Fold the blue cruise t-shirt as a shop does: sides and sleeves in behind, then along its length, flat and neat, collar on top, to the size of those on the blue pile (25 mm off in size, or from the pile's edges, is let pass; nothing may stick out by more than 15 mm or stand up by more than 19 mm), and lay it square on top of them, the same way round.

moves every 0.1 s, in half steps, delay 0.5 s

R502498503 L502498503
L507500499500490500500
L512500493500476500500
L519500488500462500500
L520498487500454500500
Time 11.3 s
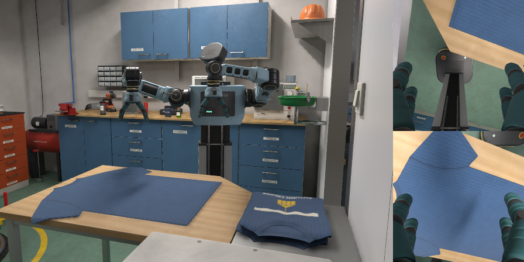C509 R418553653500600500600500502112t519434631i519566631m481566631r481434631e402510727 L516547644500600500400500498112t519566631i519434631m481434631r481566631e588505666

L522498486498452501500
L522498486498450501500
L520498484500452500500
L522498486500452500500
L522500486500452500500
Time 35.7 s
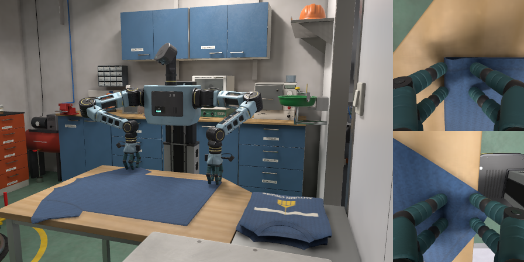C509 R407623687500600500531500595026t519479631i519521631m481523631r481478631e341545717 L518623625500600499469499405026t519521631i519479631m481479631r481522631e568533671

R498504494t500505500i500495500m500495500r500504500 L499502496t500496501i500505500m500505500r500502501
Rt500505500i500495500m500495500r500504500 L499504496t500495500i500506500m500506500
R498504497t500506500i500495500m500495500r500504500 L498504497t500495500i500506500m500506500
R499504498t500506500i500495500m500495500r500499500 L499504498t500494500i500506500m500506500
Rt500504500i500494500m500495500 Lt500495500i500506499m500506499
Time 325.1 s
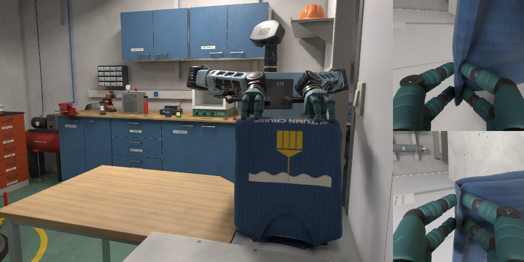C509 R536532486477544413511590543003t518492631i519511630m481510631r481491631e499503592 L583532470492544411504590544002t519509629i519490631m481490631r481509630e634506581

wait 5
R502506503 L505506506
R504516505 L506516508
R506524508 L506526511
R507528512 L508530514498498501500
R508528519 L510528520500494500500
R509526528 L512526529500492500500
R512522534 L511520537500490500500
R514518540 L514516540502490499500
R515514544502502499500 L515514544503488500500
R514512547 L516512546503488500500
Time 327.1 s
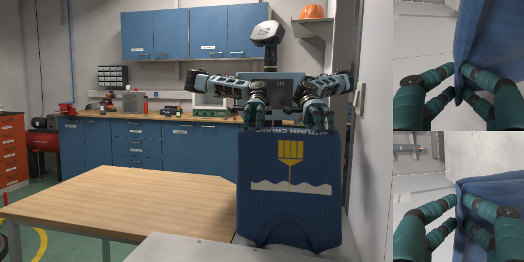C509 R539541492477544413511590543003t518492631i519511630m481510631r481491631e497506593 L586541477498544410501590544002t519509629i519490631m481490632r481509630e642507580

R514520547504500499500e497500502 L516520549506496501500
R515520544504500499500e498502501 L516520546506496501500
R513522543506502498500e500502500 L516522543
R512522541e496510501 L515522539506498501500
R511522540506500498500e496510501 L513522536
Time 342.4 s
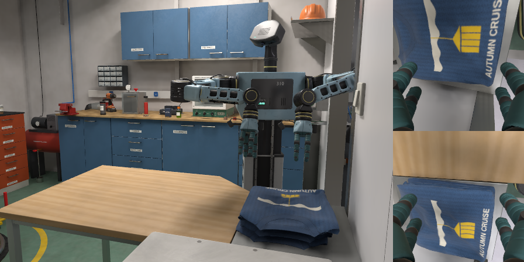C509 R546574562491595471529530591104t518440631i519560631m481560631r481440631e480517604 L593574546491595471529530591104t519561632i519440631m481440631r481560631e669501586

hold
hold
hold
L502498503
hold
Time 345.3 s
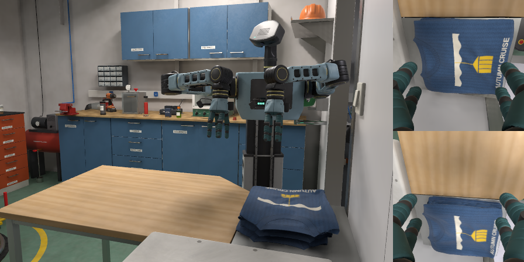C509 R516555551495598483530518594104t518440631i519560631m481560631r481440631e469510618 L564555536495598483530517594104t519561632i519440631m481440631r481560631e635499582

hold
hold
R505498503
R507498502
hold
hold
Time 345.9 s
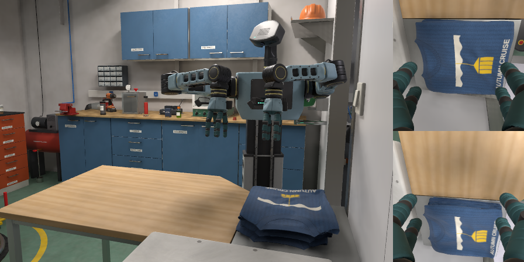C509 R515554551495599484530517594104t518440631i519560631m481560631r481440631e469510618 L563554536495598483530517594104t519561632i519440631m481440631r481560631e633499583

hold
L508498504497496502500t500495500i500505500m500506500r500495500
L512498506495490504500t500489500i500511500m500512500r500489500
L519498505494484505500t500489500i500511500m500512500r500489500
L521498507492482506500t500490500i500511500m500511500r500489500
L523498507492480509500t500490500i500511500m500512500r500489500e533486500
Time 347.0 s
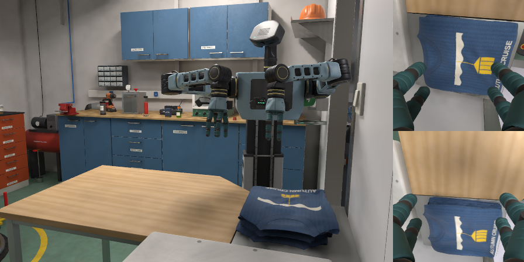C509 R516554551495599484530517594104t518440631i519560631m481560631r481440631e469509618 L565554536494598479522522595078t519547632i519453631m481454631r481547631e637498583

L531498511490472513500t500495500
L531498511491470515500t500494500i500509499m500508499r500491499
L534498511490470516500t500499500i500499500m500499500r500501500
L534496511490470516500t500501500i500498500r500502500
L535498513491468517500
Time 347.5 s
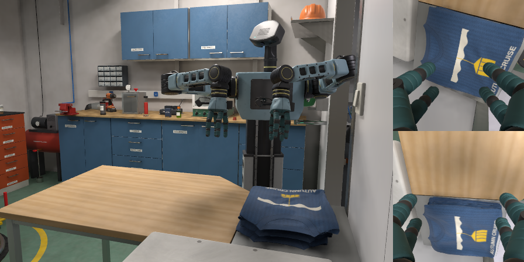C509 R516554551495599484530517594104t518440631i519560631m481560631r481440631e469509618 L570554538491595471503529596054t519536631i519466631m481467631r481535631e645494583

L535498513491468517500
L537498512490468520500
L539498510490468520500
L539498510490468520500
L539498510490468520500
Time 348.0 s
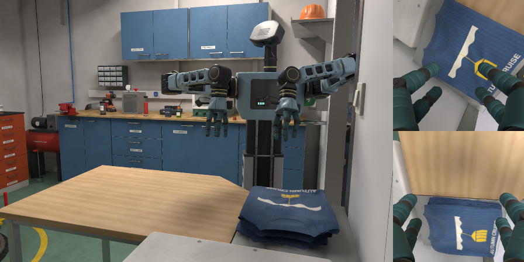C509 R516554551495599484530517594104t518440631i519560631m481560631r481440631e469509618 L576553539488592462480535591048t519532631i519468631m481469631r481532631e654492584

L539498510492470522500
L539498510492470522500
L539498510493470523500
L539498508494470522500e539504518
L539498508494472522500
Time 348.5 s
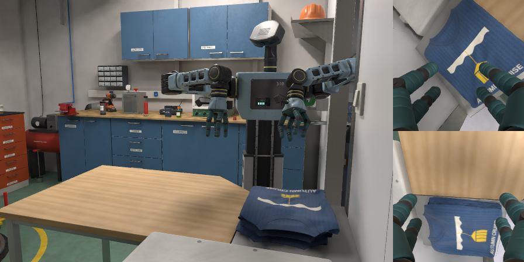C509 R516554551495599484530517594104t518440631i519560631m481560631r481440631e469510618 L584553541485587453455536581050t519533631i519467631m481467631r481533631e664491587

L539498508494472522500
L537498509494474522500
L536498507496474524500
L535498506496476524500
L535498506494476522500
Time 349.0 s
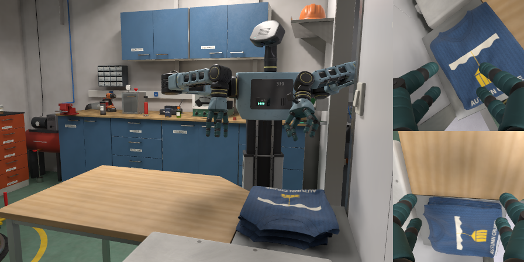C509 R516554551495599484530517594104t518440631i519560631m481560631r481440631e469510618 L591553542482581445433531568050t519533631i519467631m481467631r481533631e673492590

L532498505494476522500
L532498505496478521500
L531498507496480521500
L529498505496482518500
L527498505496482518500
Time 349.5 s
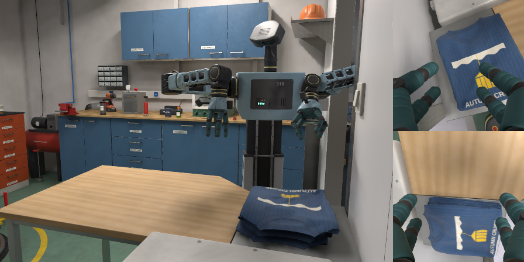C509 R516554551495599484530517594104t518440631i519560631m481560631r481440631e469510618 L598552543480576439418521553050t519533631i519467631m481467631r481533631e682495594

L525498506498484517500
L522498506497486515500
L519500505498488514500
hold
hold
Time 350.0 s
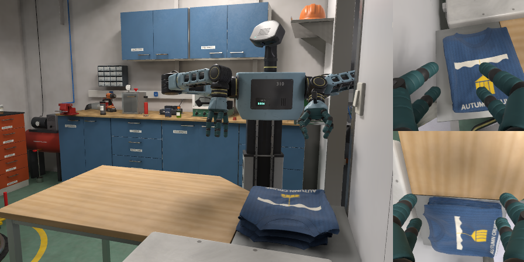C509 R516554551495599484530517594104t518440631i519560631m481560631r481440631e469510618 L605552543478571433409509540050t519533631i519467631m481467631r481533631e689499599

L504498502
hold
hold
hold
R503504498500496500500t500511500i500489500m500489500r500512500
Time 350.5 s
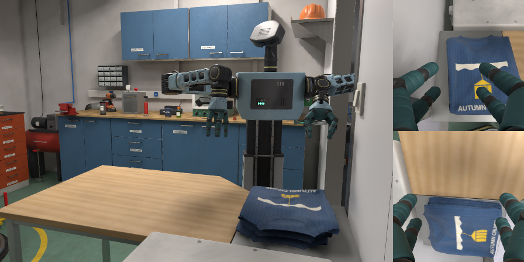C509 R516554551495599484530517594104t518440631i519560631m481560631r481440631e469510618 L608552543477568431405500531050t519533631i519467631m481467631r481533631e694501602

R504508492501490502500 L500500503
R507514487501484502500t500511500i500489500m500489500r500511500
R509516485500480503500t500511500i500489500m500489500r500511500
R510518484500476503500t500511500i500489500m500489500r500511500
R510518484500474503500t500511500i500489500m500489500r500511500
R511518481501474502500t500510500i500489500m500489500r500511500
R512520480501472502500t500505500i500496500m500496500r500505500
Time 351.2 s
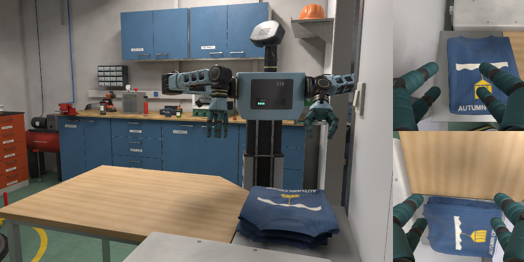C509 R516555550495599484527517595085t518450631i519551631m481551631r481449631e469510617 L609552544477568431405500531050t519533631i519467631m481467631r481533631e694502602

R513522477501472502500t500503500i500495500m500495500r500505500e515502480
R513524477500470503500t500504499i500495499m500495499r500505499e517500479
R514524476500468503500t500509498i500486498m500486498r500513498
R514526476500466503500t500500499i500499500m500499500r500501500
R516528475498466501500t500497500m500502500
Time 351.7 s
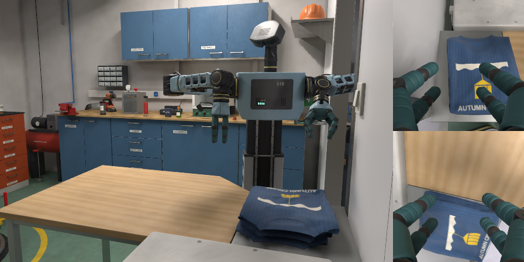C509 R518559546496599484511516598054t518466632i519536631m481536632r481464631e471511614 L608552544477568431405500531050t519533631i519467631m481467631r481533631e694502602

R515528473498466501500
R516528472500464503500t500498501r500497500
R516528472500464503500
R518530471500464503500
R518530471498464501500
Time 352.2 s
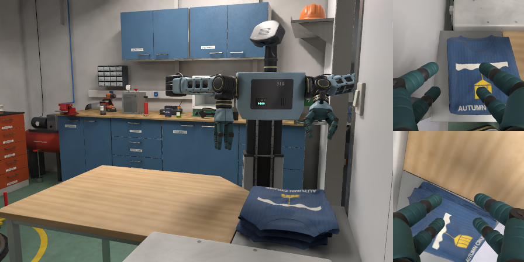C509 R521564541498599484488515598042t518471630i519528631m481529631r481472631e474512610 L608552543477568431405500531050t519533631i519467631m481467631r481533631e694502602

R518530471498464501500
R518530471498462501500
R517530469500464503500
R518530468500464503500
R519530470498464501500
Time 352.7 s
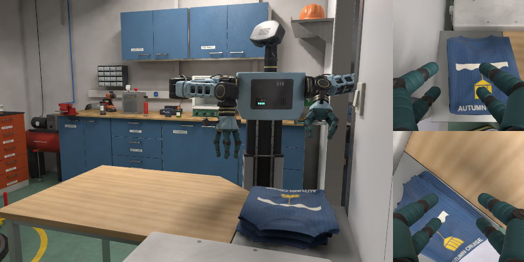C509 R524570534501599485464514592049t518467631i519532631m481532631r481468631e478514606 L608552543477568431405500531050t519533631i519467631m481467631r481533631e694502602

R519530470498464501500
R518532471498464501500
R518532471497466502500
R518532471497466502500
R516530472496468501500
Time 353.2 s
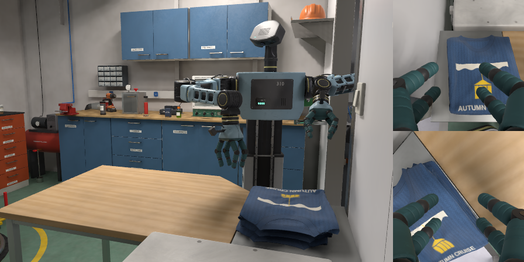C509 R528577528503599486441513580049t518467631i519532631m481532631r481468631e484517601 L609552543477568431405500531050t519533631i519467631m481467631r481533631e694502602

R516532472497468500500
R515532473497470500500
R514532476498472501500
R514534479497474502500
R514534482496476501500
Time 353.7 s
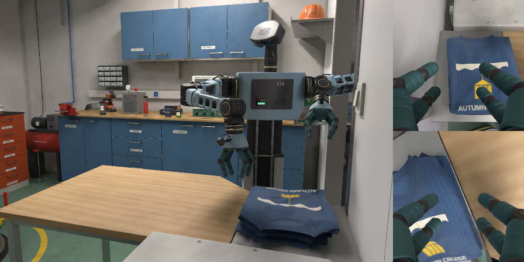C509 R531584521506599486423513562049t518467631i519532631m481532631r481468631e491520596 L609552543477568431405500531050t519533631i519467631m481467631r481533631e694502602

R510534484496478501500
R507536487497480500500
R507534489497482500500
R505534491497486500500
R505532493496488501500
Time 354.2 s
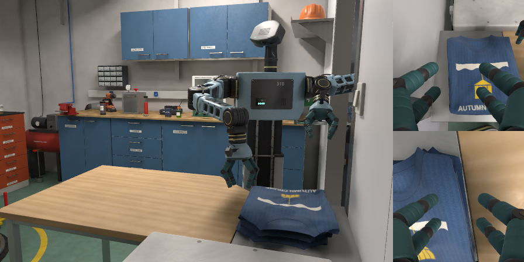C509 R534591515508599487412513545049t518467631i519532631m481532631r481468631e499524592 L609552543477568431405500531050t519533631i519467631m481467631r481533631e694502602

hold
R500510500
hold
hold
hold
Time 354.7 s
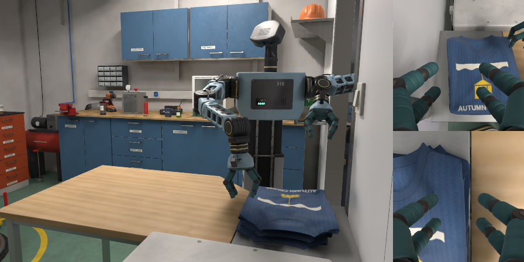C509 R536598512510599487407514533049t518467631i519532631m481532631r481468631e505527591 L609552543477568431405500531050t519533631i519467631m481467631r481533631e694502602

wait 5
R496500495494498502500
R494504487487498503500
R493506478481498505500
R493510472475500507500
R491510469472500507500
R492510468471498508500
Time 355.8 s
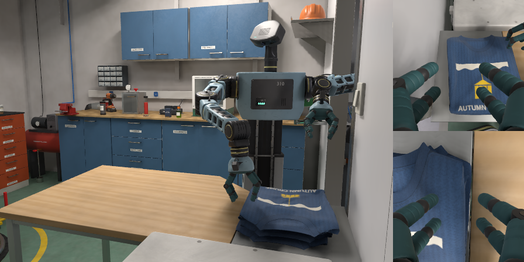C509 R536600512510598486406514530049t518467631i519532631m481532631r481468631e506529591 L609552543477568431405500531050t519533631i519467631m481467631r481533631e694502602

R492508471473498508500
R493508475478498507500
R496514485485500504500
R498520494
R500524500
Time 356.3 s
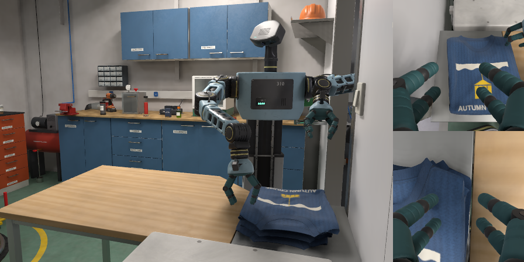C509 R535602506506596474405514528049t518467631i519532631m481532631r481468631e506530591 L609552543477568431405500531050t519533631i519467631m481467631r481533631e694502602

R500524503
R500522503
R500520503
R500516503
R500512503
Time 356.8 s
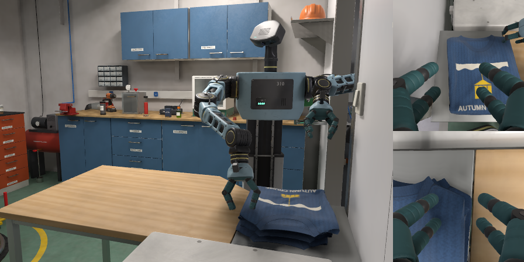C509 R534605501503592461404514525049t518467631i519532631m481532631r481468631e506531591 L609552543477568431405500531050t519533631i519467631m481467631r481533631e694502602

R498506504
hold
hold
hold
R501500502498498497500t500505500i500495500m500495500r500505500
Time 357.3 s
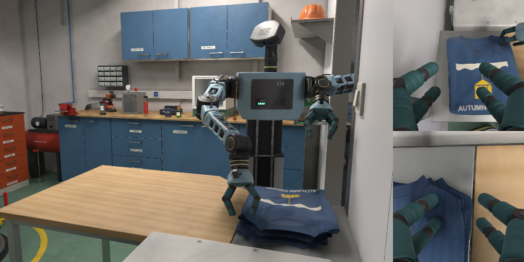C509 R534609501503592461404514525049t518467631i519532631m481532631r481468631e508534591 L609552543477568431405500531050t519533631i519467631m481467631r481533631e694502602

R503500500497496492500
R506500501497496492500t500505500i500495500r500505500
R506498501497498492500t500505500i500495500m500495500r500505500
R507498502498498494500t500506500i500494500m500495500r500505500
R506500501497498492500t500506500i500494500m500495500r500505500
R507500499497496492500t500506500i500494500m500495500r500505500
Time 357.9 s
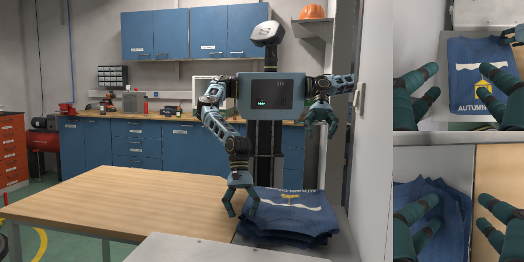C509 R534610501503592460404514525047t518468631i519532631m481532631r481468631e508534592 L609552543477568431405500531050t519533631i519467631m481467631r481533631e694502602

R506500501497496490500t500506500i500494500m500495500r500505500
R506498501497496490500t500506500i500494500m500495500r500505500
R506498501497496490500t500506500i500494500m500495500r500505500
R506498501t500506500i500494500m500495500r500505500
R507498502t500506500i500494500m500495500r500505500
